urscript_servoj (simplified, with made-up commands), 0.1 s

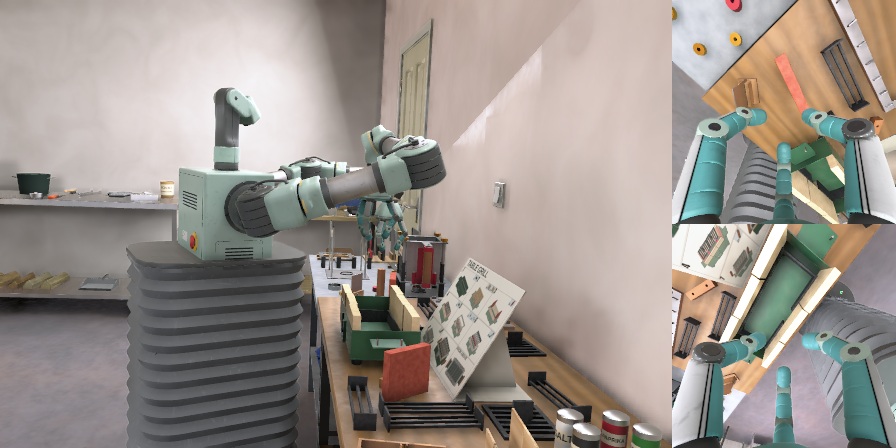R joints 112 36 -85 119 -106 120 64, 386 -140 309, -1 0 -100, -94 34 1, 47, tips 0 -32 147, 27 16 146, -27 15 146. L joints 101 19 -103 50 -111 110 -37, 648 196 211, -1 0 -100, 86 -52 -1, 47, tips 0 32 147, 27 -15 146, -27 -16 146. Torso joints 356. Base. Camera -407 -1440 517, 46 88 -12, 89 -46 4
right: servoj([1.9627, 0.6351, -1.4869, 2.0694, -1.8470, 2.0884, 1.1108])
right: rq_move(171)
right: set_thumb([0.000, -0.032, 0.147])
right: set_index([0.027, 0.016, 0.146])
right: set_middle([-0.027, 0.015, 0.146])
left: servoj([1.7691, 0.3371, -1.7957, 0.8780, -1.9414, 1.9174, -0.6408])
left: rq_move(171)
left: set_thumb([0.000, 0.032, 0.147])
left: set_index([0.027, -0.015, 0.146])
left: set_middle([-0.027, -0.016, 0.146])
set_torso([0.356])
set_base([0.000, 0.000, 0.0000])

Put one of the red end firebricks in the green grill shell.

right: servoj([1.9636, 0.6415, -1.4811, 2.0708, -1.8443, 2.0852, 1.1099])
right: rq_move(170)
left: servoj([1.6789, 0.2627, -1.7969, 0.7202, -1.9378, 1.8362, -0.7416])
left: set_index([0.027, -0.016, 0.146])
left: set_middle([-0.027, -0.016, 0.147])
set_base([0.000, 0.000, -0.0001])
